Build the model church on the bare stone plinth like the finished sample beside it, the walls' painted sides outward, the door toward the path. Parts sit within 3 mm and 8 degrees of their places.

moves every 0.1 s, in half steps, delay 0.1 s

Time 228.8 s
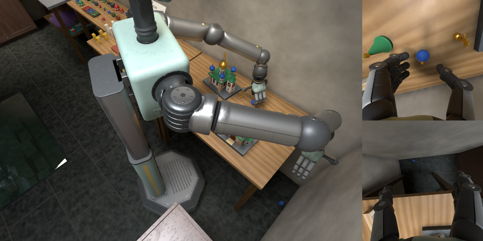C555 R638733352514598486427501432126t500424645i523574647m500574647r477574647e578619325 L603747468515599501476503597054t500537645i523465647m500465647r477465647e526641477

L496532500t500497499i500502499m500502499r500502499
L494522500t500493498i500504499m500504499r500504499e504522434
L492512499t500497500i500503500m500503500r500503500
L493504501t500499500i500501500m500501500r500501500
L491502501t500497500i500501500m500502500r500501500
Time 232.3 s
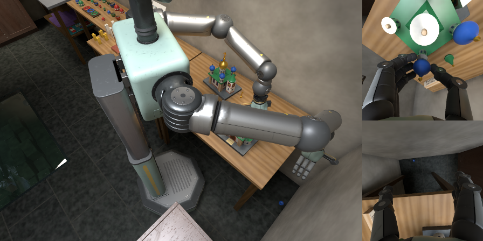C555 R638733352514598486427501432126t500424645i523574647m500574647r477574647e578619326 L586718408515599497503503600032t500524644i523480646m500475647r477480646e534624466

L498510504
L497510503
L497510501
L497510501
L497510501
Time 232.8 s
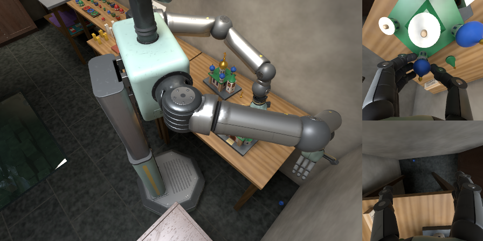C555 R638733352514598486427501432126t500424645i523574647m500574647r477574647e578619326 L586721408514599495503505600032t500524644i523480646m500475647r477480646e533626466

L497506501
L496502500
hold
hold
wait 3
L497500501m500508498
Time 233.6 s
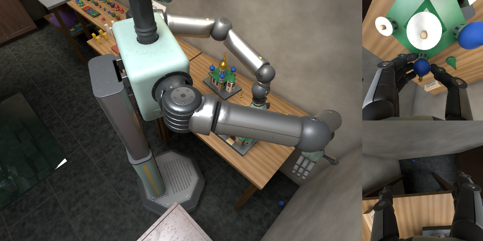C555 R638733352514598486427501432126t500424645i523574647m500574647r477574647e578619326 L586723408514599495503505600031t500524644i523480646m500475647r477480646e533627466

hold
L497500501
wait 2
Lt500498500m500504499
Lt500501500m500500501
Li500499500m500499500r500499500
Lt500501500m500499500
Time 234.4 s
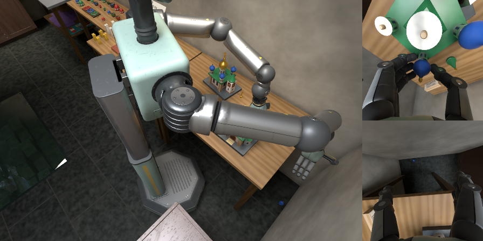C555 R638733352514598486427501432126t500424645i523574647m500574647r477574647e578619326 L586723408514599495503505600032t500524644i523480646m500475647r477480646e533627466

Lt500501500i500498500m500499499r500498500
Lt500502500i500498500m500499500r500498500
Lt500505500i500494500m500495500r500494500
Lt500508500i500490501m500493500r500491501
Lt500508500m500494500r500491501
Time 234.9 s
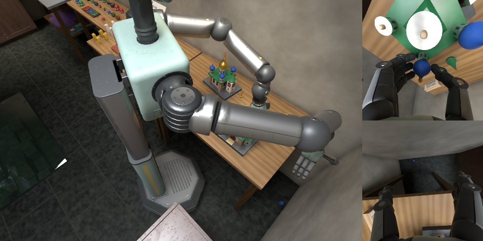C555 R638733352514598486427501432126t500424645i523574647m500574647r477574647e578619326 L586723408514599495503505600038t500527644i523476646m500471647r477476646e533627466

Lm500497500
Li500497500
L497494501i500498500r500498500
L497484501t500505500i500495500m500497500r500495500
L497474501
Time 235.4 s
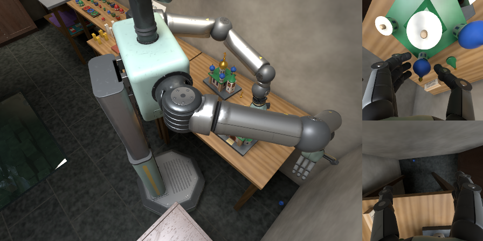C555 R638733352514598486427501432126t500424645i523574647m500574647r477574647e578619326 L586723408514599495503505600049t500534644i523468646m500467647r477468647e533627466

L505460504m500497500
L518454510501502498500
L545472517502506496500
L569496527502510496500
L579512539502512494500
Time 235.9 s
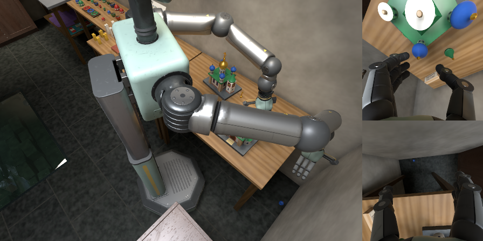C555 R637733352514598486427501432126t500424645i523574647m500574647r477574647e578619326 L591715409516599495505504600056t500538644i523464646m500464647r477464646e534622466

L575518553503514493500
L549522570501514492500
L520524588501514492500
L494532597501514492500e483508577
L481542592499514491500e480512580
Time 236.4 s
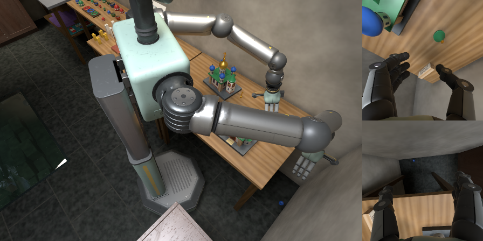C555 R638733352514598486427501432126t500424645i523574647m500574647r477574647e578619326 L607721428521598495519501598056t500538644i523464646m500464647r477464646e534623466

L482552564499512491500
L486560540500508494500
L490552518502506496500
L496532505
L497518503
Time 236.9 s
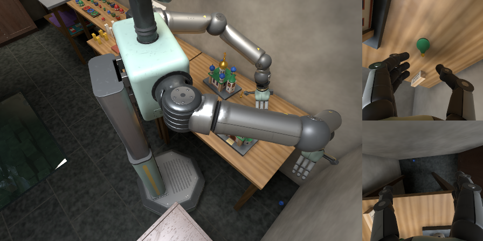C555 R638733352514598486427501432126t500424645i523574647m500574647r477574647e578619325 L604735441525597493527499596056t500538644i523464646m500464647r477464646e529629480

L495510502
hold
L497500501
hold
hold
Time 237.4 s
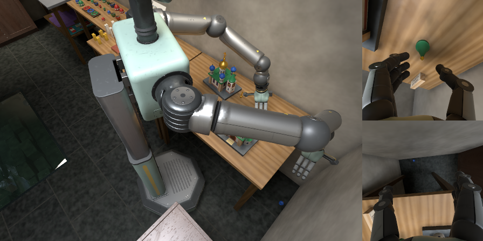C555 R637733352514598486427501432126t500424645i523574647m500574647r477574647e578619325 L604737441525596494527499596056t500538644i523464646m500464647r477464646e529631479

hold
hold
L496508500t500498501i500502500m500502500r500502500
L496522500t500495501i500505500m500505500r500505500
L496540500t500492500i500509500m500509500r500509500
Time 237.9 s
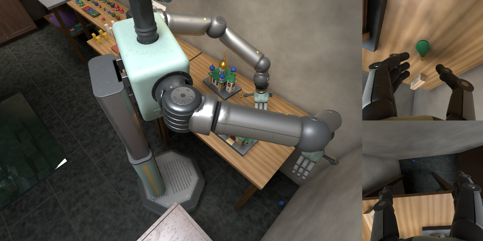C555 R638733352514598486427501432126t500424645i523574647m500574647r477574647e578619325 L604738441525596494527499596056t500538644i523464646m500464647r477464646e529632478

L497552501t500489500i500511500m500511500r500511500
L497554501t500488500i500512500m500512500r500512500
L497544501t500488500i500512500m500512500r500512500
L496530500t500494500i500503500m500501500r500503500
L495520502t500496499i500502499m500503499r500502499
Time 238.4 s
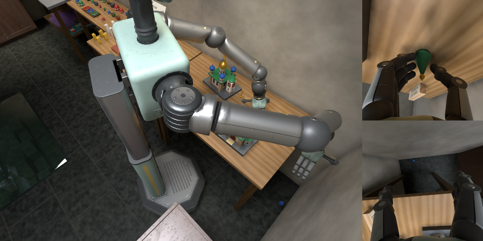C555 R638733352514598486427501432126t500424645i523574647m500574647r477574647e578619325 L604752441525597493527499596026t500524645i523480647m500480647r477479647e528640472

L497510503t500499500i500501500m500502500r500501500
L496506500t500496500i500505500m500502500r500505500
L496502500t500501500i500504500m500500501r500504500
Lt500499500i500499500m500501500r500499500
Lt500496499i500499500m500504499r500499500
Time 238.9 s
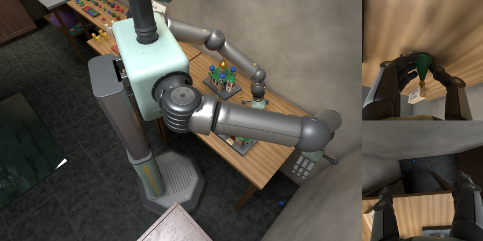C555 R637733352514598486427501432126t500424645i523574647m500574647r477574647e578619326 L604754441526596494527499596026t500522645i523483646m500479647r477483646e528643470

Lt500492497i500501499m500506498r500501499
Lt500491497r500503499
L496486500t500491497i500503499m500507498
L496468500500504500500m500508498
L495440502500518500500t500493498
L489418506500536500500m500509497r500501500e509436545
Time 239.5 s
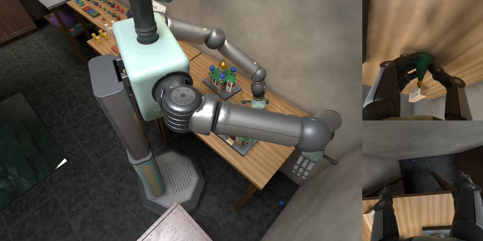C555 R638733352514598486427501432126t500424645i523574647m500574647r477574647e578619326 L604752441525597493528499596025t500520644i523484645m500478647r477484646e528641472

L481404509500554500500i500501500m500510497e506420554
L467402512500564500500e497414559
L450408516500572500500
L432420522499580502500
L418440525499584502500
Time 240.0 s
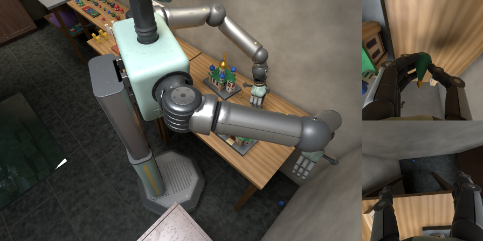C555 R638733352514598486427501432126t500424645i523574647m500574647r477574647e578619325 L598728443520597483571498571025t500520644i523485645m500478647r477485646e527620488

L408458523499586502500
L403466509499586502500
L405466489500586500500
L411466463500584500500e506444481
L419470445501582503500e520452458
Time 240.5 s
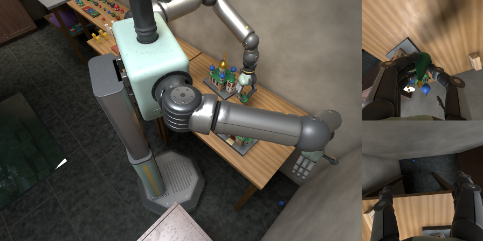C555 R637733352514598486427501432126t500424645i523574647m500574647r477574647e578619325 L574716445501597474600499499025t500520644i523485645m500478647r477485646e521603500

L427478431501576503500e526464444
L433490427499568502500
L447514441500552500500
L461532458500540500500
L477536477499526502500
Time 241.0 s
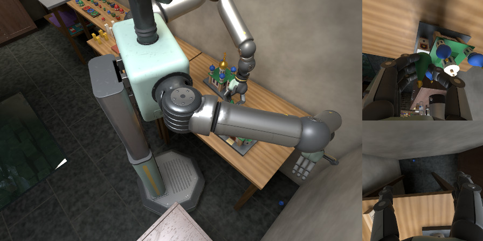C555 R638733351514598486427501432126t500424645i523574647m500574647r477574647e578619325 L556713428485597480579500438025t500520644i523485645m500478647r477485646e527594487

L490528492498514499500e511530485
L496518498e504530502
L497512501500500500500e502524505
R496498500 Le502514501
hold
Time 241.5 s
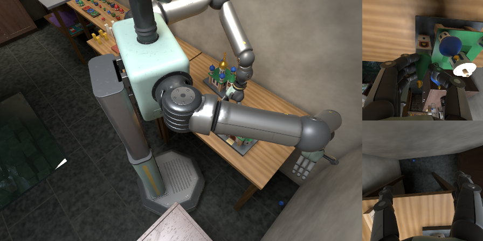C555 R638733352514598486427501432126t500424645i523574647m500574647r477574647e578619326 L553720425482597482570500428025t500520644i523485645m500478647r477485646e530601483

hold
hold
hold
L498502499502500505500
L501506498504500510500
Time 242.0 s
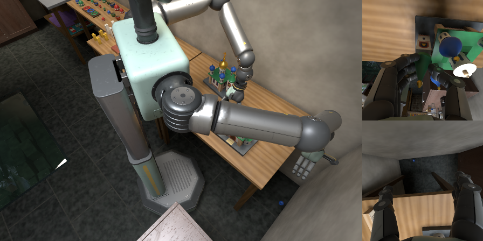C555 R638733352514598486427501432126t500424645i523574647m500574647r477574647e578619326 L553720425481597482570500428025t500520644i523485645m500478647r477485646e530601483

L501510498503500508500
L499510497
L496510500
L495510502
L497508503
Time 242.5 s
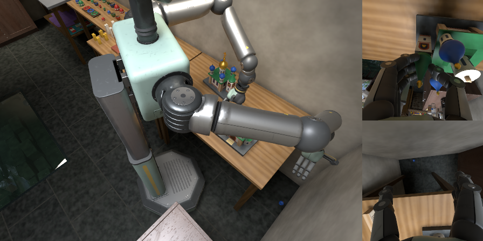C555 R638733352514598486427501432126t500424645i523574647m500574647r477574647e578619326 L553723424477596484570505428025t500520644i523485645m500478647r477485646e531604479

L497506501
hold
Lt500494499i500501500m500511497
L497500501
hold
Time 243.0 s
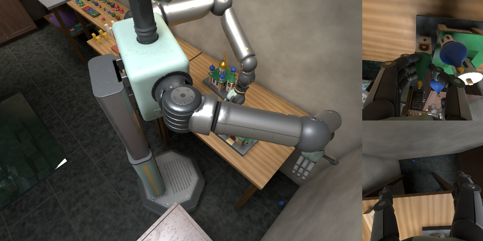C555 R638733352514598486427501432126t500424645i523574647m500574647r477574647e578619326 L553724424477596484570505428025t500520644i523485645m500478647r477485646e531605479

Lt500495499m500508498r500501500
Lt500498499m500503499r500501500
L497498501t500500499i500499500m500499500r500499500
Lt500501500
Lt500501500i500498500m500499500r500498500
Lt500501500i500498500m500499500r500498500
Lt500504500i500496500m500497500r500496500
Lt500508500i500491501m500494500r500491501
Lt500508500i500490501m500495499r500490501
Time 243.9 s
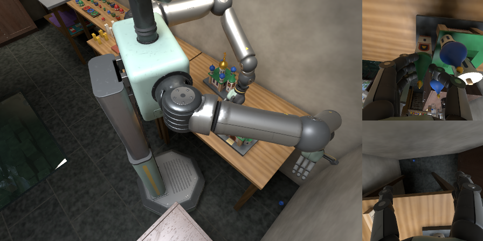C555 R638733352514598486427501432126t500424645i523574647m500574647r477574647e578619326 L553724424477596484570505428031t500523645i523482645m500475648r477482646e531605479

Li500491501m500497499r500491501
Lm500500499
L497496501t500501500
L497484501t500504500i500495500m500497500r500495500
L497468503t500507500i500492500m500493500r500492500
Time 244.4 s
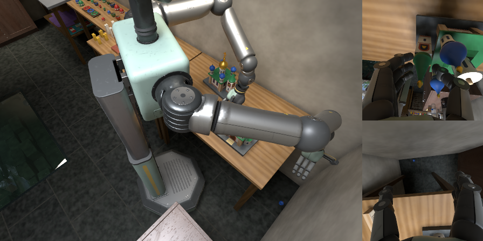C555 R638733352514598486427501432126t500424645i523574647m500574647r477574647e578619326 L553724424477596484570505428041t500530645i523472646m500472647r477472647e531605479

L494446508500496500500t500510500i500490500m500490500r500490500
L490428520501490498500t500512500i500489500m500489500r500489500
L481426546503484497500t500510500i500491500m500491500r500491500
L472434573503480497500
L466448592501476498500
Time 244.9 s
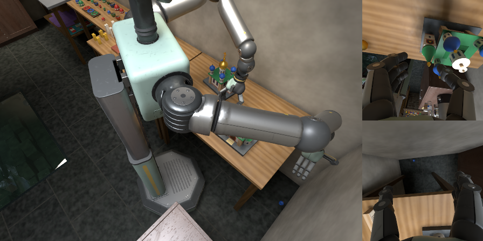C555 R638733352514598486427501432126t500424645i523574647m500574647r477574647e578619326 L551708431480597484576505435065t500542645i523460646m500459647r477459647e527594488

L465462600501472498500i500498500r500498500e433466589
L465474605503470497500e429476583
L464480602505470498500e425504586
L463486604505468498500e416518588
L463490606506466496500e406526585
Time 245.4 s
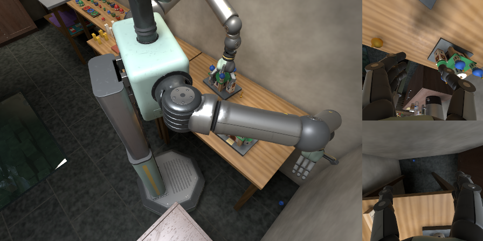C555 R638733352514598486427501432126t500424645i523574647m500574647r477574647e578619326 L542699458488597481591504458069t500544645i523457646m500458647r477457647e507588512

L463492606508466497500e408522570
L463492604507464499500
L464492602507462499500e408522550
L464490602507462499500e406524543
L463492606507462499500
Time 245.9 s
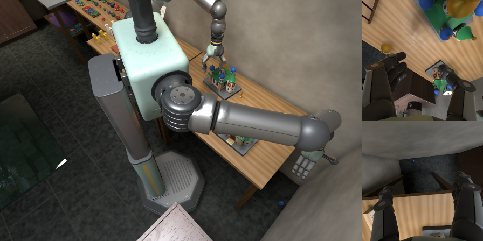C555 R637733352514598486427501432126t500424645i523574647m500574647r477574647e578619326 L532698486496599484600502491069t500544645i523457646m500458647r477457647e480593531

L463492604507464499500
L463492604508464501500
L466490603508462501500
L467490601508464501500
L467490601508464501500e444506505
